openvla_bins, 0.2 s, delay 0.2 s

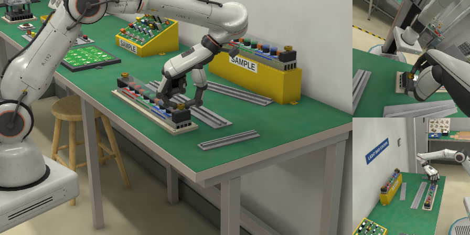R 12 -24 1644, -5 91 41, -99 0 -14, 7, tips 25 47 154, 26 86 156, 9 64 89, -15 61 79, -31 60 72. Base. Camera 688, -3 -92 -39

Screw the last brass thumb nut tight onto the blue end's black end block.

129 128 128 129 161 143 0 128 128 128 128 128 128 128 128 128 128 128 128 128 128 128 128 128 128
